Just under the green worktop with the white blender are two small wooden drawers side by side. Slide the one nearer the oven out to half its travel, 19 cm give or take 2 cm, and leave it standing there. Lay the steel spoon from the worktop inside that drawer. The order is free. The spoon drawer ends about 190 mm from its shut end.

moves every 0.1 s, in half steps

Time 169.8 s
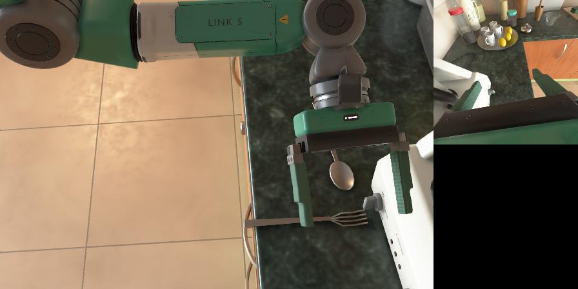C554 R527661335509553416402489483110e435622385

hold
R492500504500498500500
R481502511500494500495
R461506522502486500500
R442508535502476498495
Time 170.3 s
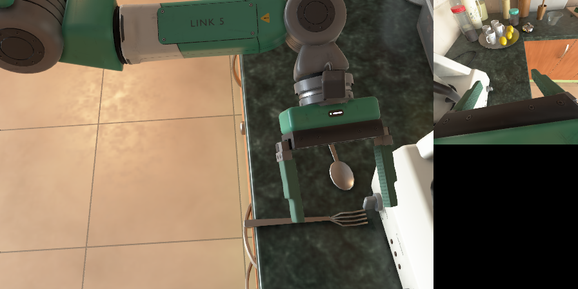C554 R522661338514554417403490477100e430623385

R423512550502470498500
R413516562502466498495
R412520570502464498500
R412524576504462498495
R418528580504462498500
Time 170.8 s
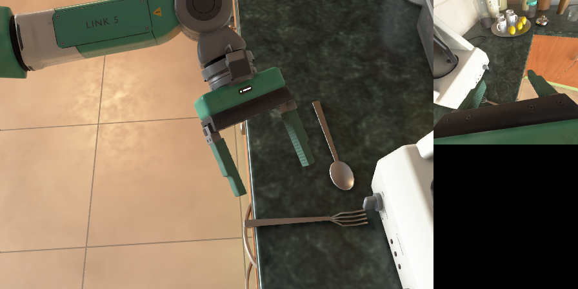C554 R502666354539555426414492449090e398626381

R422532584504460500495
R429536592504460500500
R435540595504460500495
R443544599504460500500
R447546603504460500494
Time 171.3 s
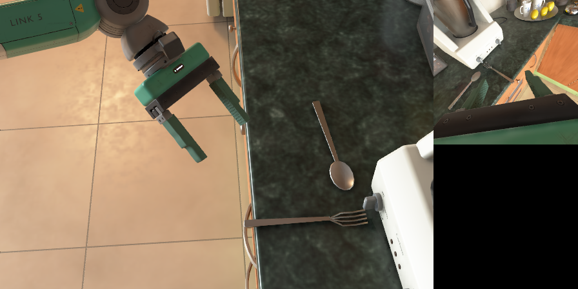C554 R486675377560557445436494424074e376620374

R454548606504460500500
R458552608504458500495
R464554608504458500500
R472556611506458502495
R478558613506458502500
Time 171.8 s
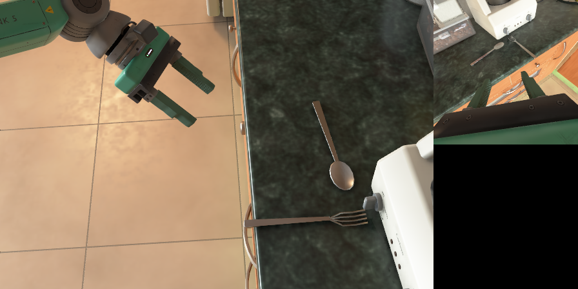C554 R478688404575559470465497406064e373619369

R484560613504458502495
R488558610504458502500
R490556606504460502500
R493548590504466504500
R496540576504472504497
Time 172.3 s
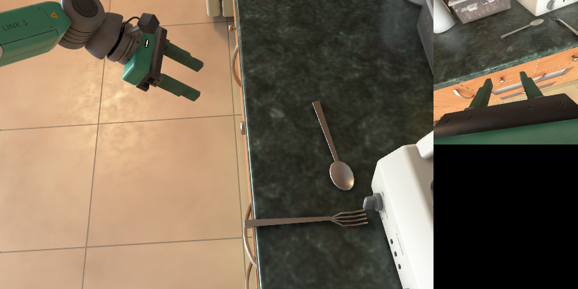C554 R476701428579561496496499400056e382622371

R499528554502480502500
R498518534502488502500
R499510516
R500504506500496500500
R502500502500498500500
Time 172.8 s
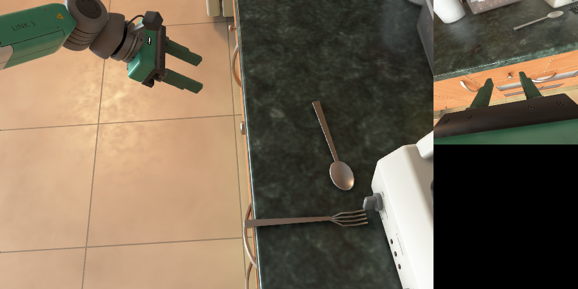C554 R475704435579561503504500400056e386623373

hold
hold
hold
R500508500e498508502
R500524500e498522502
R500540500e498538500
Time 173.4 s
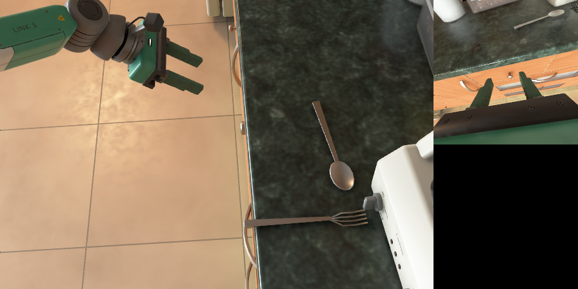C554 R476706435579562503504500400056e385625373

R500552500e502548500
R500558500e504550502
R500554500e502548502
R500550500e502546500
R500546500e500546500
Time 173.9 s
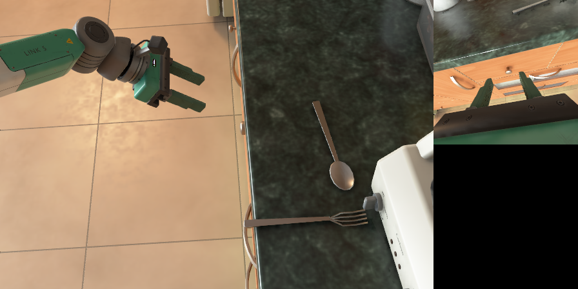C554 R476719435579562503504500400056e386636373

R500544500e498546498
R500548500e498548500
R498548500e500548500
R500548500e500546500
R500542500e498546498
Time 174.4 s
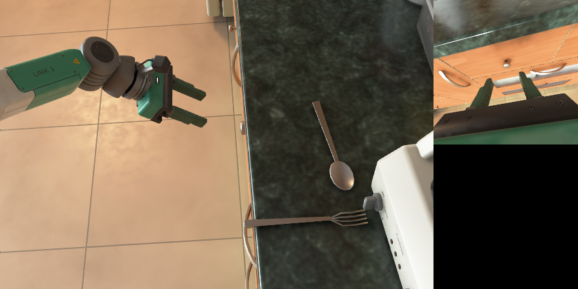C554 R475730435579562503504500400056e386648374

R500530500e492542496
hold
hold
hold
hold
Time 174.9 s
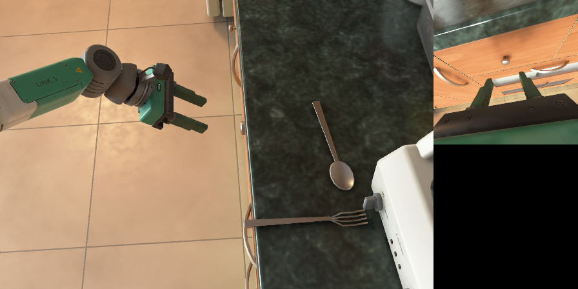C554 R475734434579562503504500400056e385653373

hold
hold
R514508501
R528516499500500500496
R550524501
R562532501500500500497
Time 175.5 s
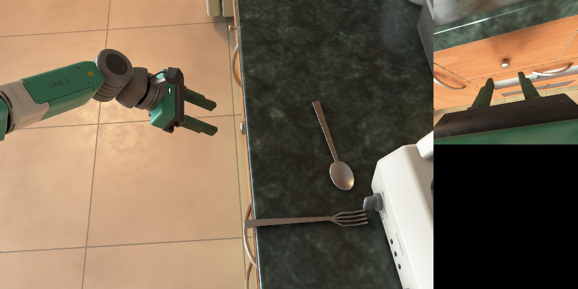C554 R482737434579562503504500400049e389654375

R566534501
R558534501
R546532500
R540528502500500500497
R530520504
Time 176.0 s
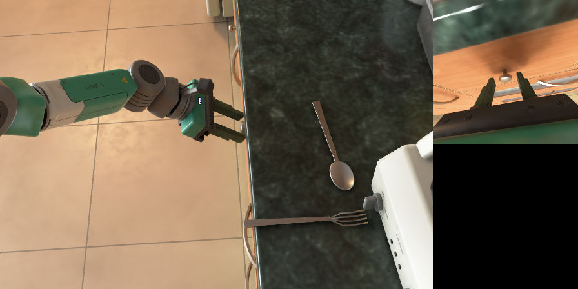C554 R495745435579561503504500400046e400656382

R518512501
hold
R502502500
hold
R500502500502500500466
hold
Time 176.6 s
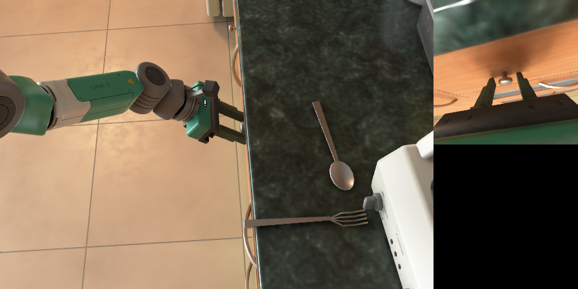C554 R496746435579561503504500400036e403656384

hold
hold
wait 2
R486500497
R470500496
R442500495
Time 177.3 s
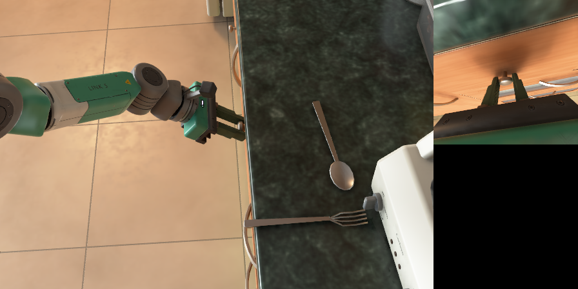C554 R494746435579561503504501400028e402656383

R418500494
R398500493
R396500493498498502500
R396500493
R394500492
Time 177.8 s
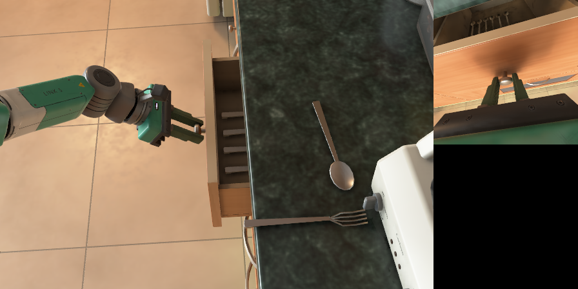C554 R470746434579562503504501400028e390654376

R396500493
R404500493
R420500494
R436500495
R456500496
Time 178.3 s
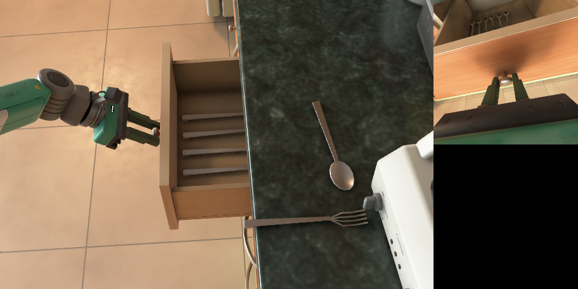C554 R451746433579562503504500400028e382652371

R472500497
hold
hold
hold
R496500498500500500518
hold
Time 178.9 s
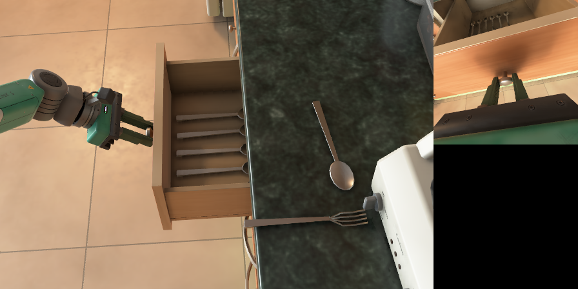C554 R448746433579562503504500400028e381652370

hold
hold
hold
R494488500
R486472499
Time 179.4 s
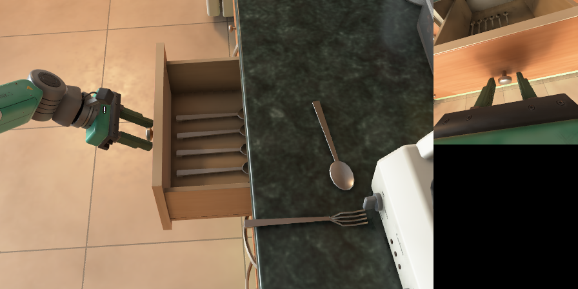C554 R448745432579562503504500400046e381651369

R476444497500502500500
R472420495500508500500
R474398491500520500500
R485390489500532502500
R509388482500540502500
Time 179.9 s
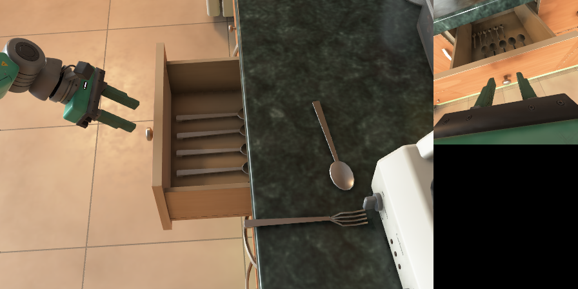C554 R442726431578562495493501400046e370646364

R533398478500544502500
R568418469500544500500
R592440467500542502497
R612458462498540502497
R616470464500540502500
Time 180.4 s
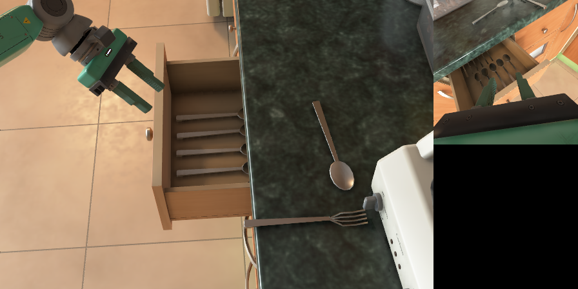C554 R458708424570564469460500409043e370648373

R616478462500540502500
R616478462502542502500
R618478464502542502500
R616478466502540502500
R616478464502540502497
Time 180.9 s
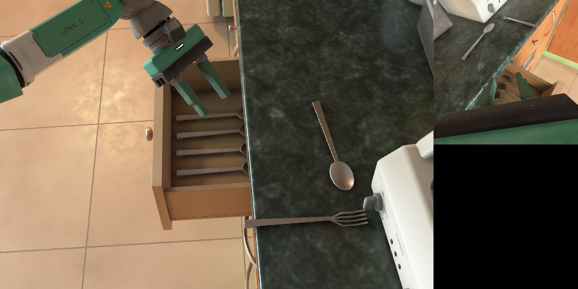C554 R486703414555566448431500427043e391655385

R614478464502542502500
R612480464502542502500
R612480466502542502500
R612486462502542502500
R610496462504542502500
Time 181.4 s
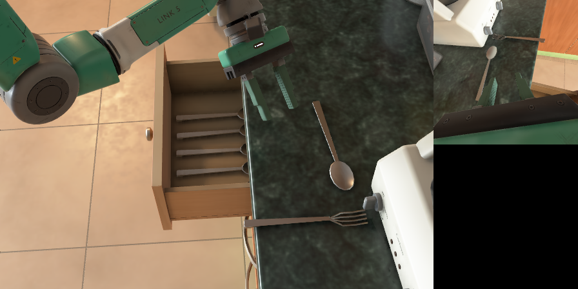C554 R513698405533567433411500455040e425654391

R596516461504538500500
R574532462504534500500
R550540469502526500500
R531534476502518500500
R515524487502510500500
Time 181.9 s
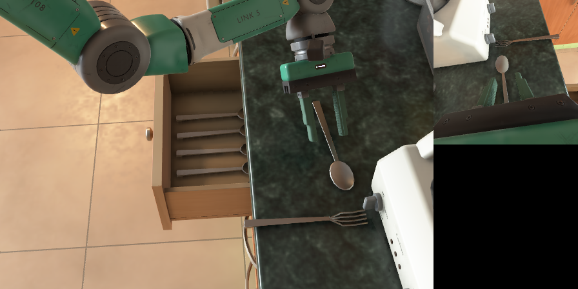C554 R530704396515568428402500480040e449645395

R506516492502506500500
hold
hold
hold
R500502500502500500494
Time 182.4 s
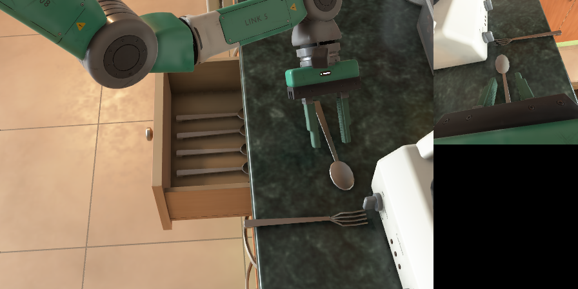C554 R530706395513568428401500483039e451644395

R502504502
R504508502500500500497
R504510504
R502510504500498502496
R504508506
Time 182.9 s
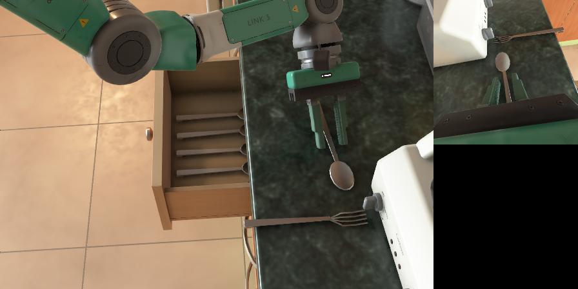C554 R531708396512569428402499482026e452643396

R504510504
R504510504
R500512500
R500510500
R500512500
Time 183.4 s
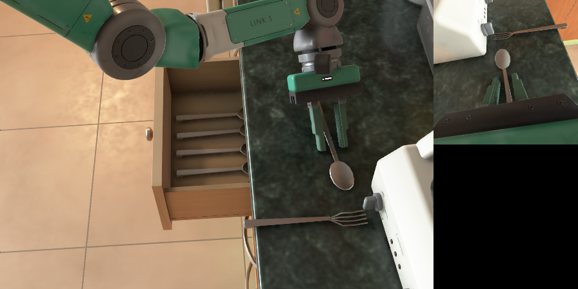C554 R532711396512569428402499482026e454642397

R500512500
R500500500
hold
R500500500
hold
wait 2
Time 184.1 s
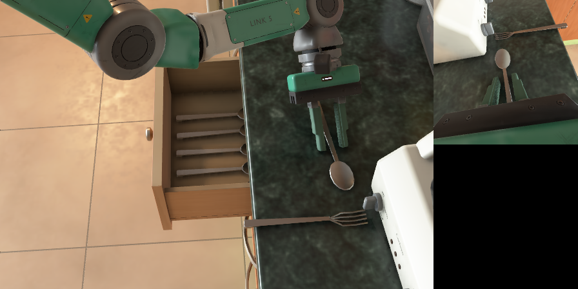C554 R532711396513569429402499482026e454642397

hold
R500498500502500500474
hold
hold
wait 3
R500486500
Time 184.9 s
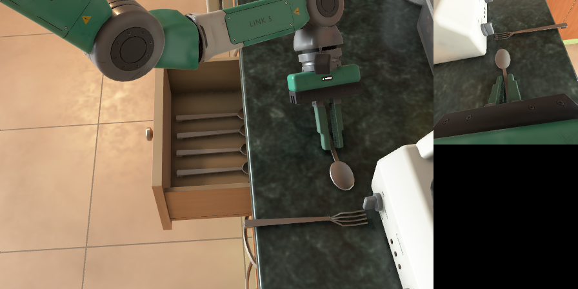C554 R532710396513569429402499482010e453642397

R496468500
R488444501500496500500
R472430503500490500500
R445436513500478500500
R421454526502470500500
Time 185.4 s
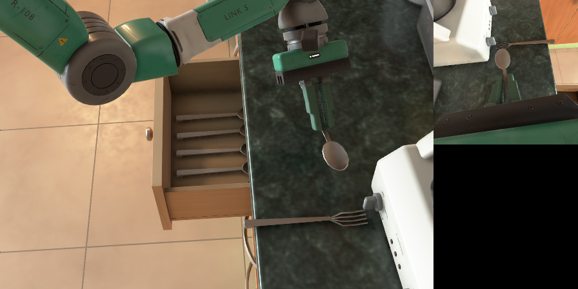C554 R525697398520571432404500472010e443648392

R410478535502464502500
R416490536502460502500
R426500534502458502500
R432502533504458502500
R436502531504460502500
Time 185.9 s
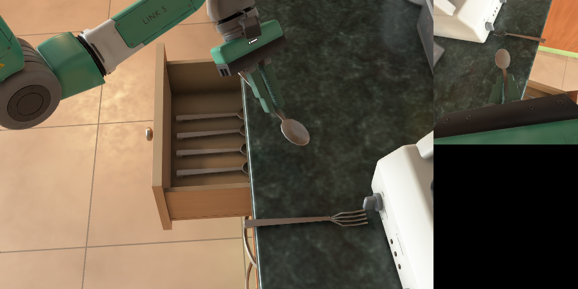C554 R506695407539573444418500442010e416656389

R440500529504460502500
R443500527504460504500
R443502527504458504500
R441502527504458504500
R441502527502458504500
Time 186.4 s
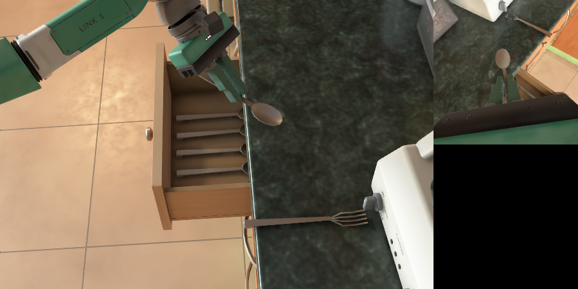C554 R492695414553577463443500418010e393655386

R443500527502460504500
R442500529502460504500
R438502529504460504500
R436506531502460504500
R436514537502460504500
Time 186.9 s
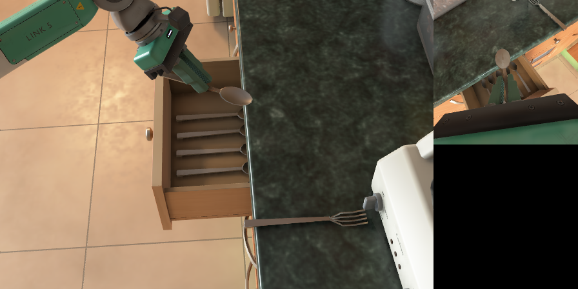C554 R477696421559579483473500404010e375650380

R438522543502460504500
R446532545502462504500
R456540544502468504500
R470538536500476504500
R483530527500482504500
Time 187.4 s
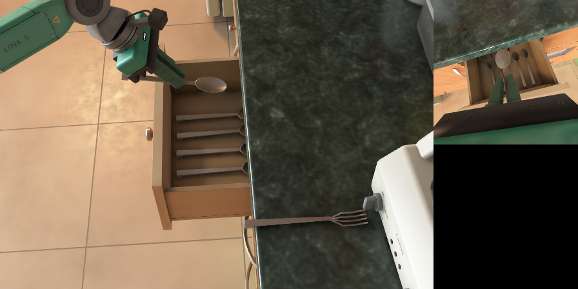C554 R467704431559581499500500400010e369647373

R491520518500488502500
R495512512502492502500
R498506506
hold
hold
hold
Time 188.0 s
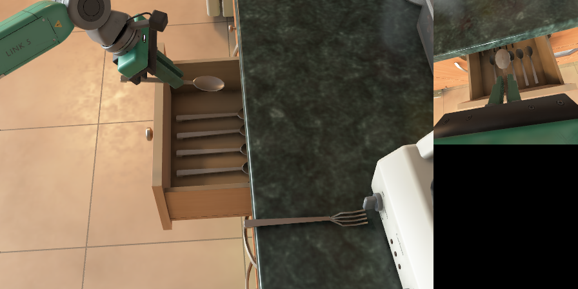C554 R466706434557582503505501400010e370648372

R500506500500500504500
R502514500497500510500
R506526500497500518500
R510536503497500524500
R518550503499500528500
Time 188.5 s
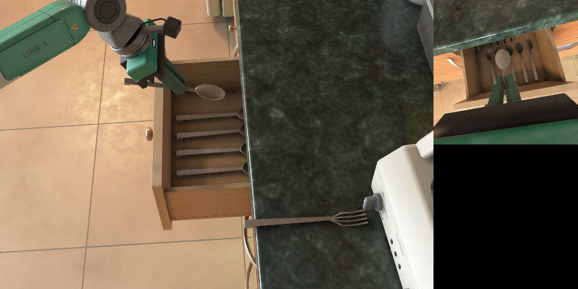C554 R467712434547588502504500400010e374650375

R526558503499500526500
R538558504499500518500
R548552503
R558546503
R562542503
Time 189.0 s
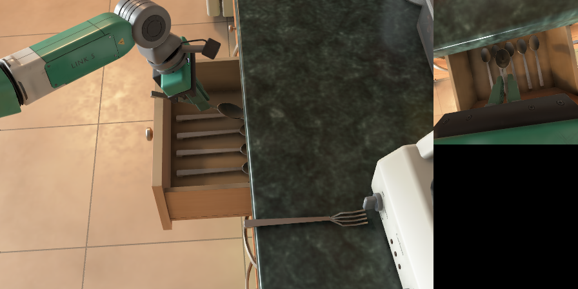C554 R478725434537593501504499400010e388654380

R558544505
R550550503500500498500
R534560502501500490500
R518566501503500482500
R502568500503500480500
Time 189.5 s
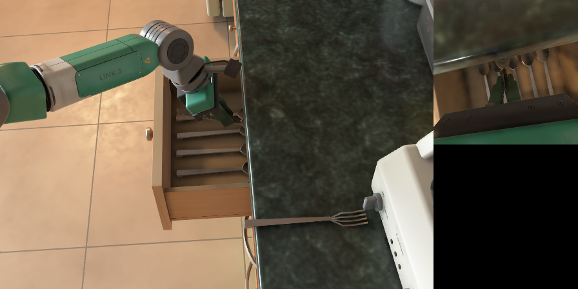C554 R487739435544590501504500400010e398656384

R496564500501500482500
R498552502501500488500
R498542502
R498536500
R498534500
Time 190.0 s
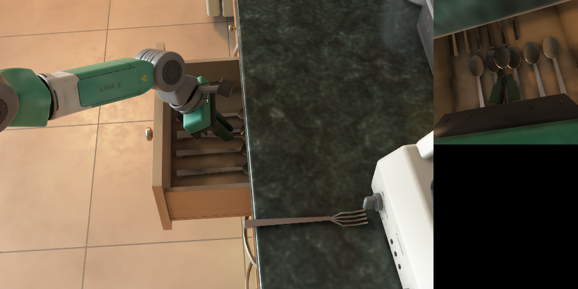C554 R487751435550586502504500400010e401656385

R498528500
R500518500
R500510500
hold
hold
